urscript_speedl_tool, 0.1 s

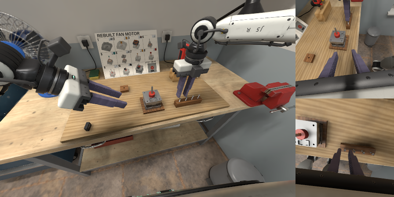R 166 328 348, 0 100 0, 97 0 23, 25. L -102 261 247, 62 71 35, 49 0 -87, 47. Base. Camera 1331, 0 72 69, 100 0 0

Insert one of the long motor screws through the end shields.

speedl(in_tool([-0.004, 0.007, 0.070, 0.00, 0.00, 0.00]), a=5) # right
rq_move(206) # right
speedl(in_tool([0.000, 0.000, 0.000, 0.00, 0.00, 0.00]), a=5) # left
rq_move(161) # left
set_base([0.000, 0.000, 0.00])
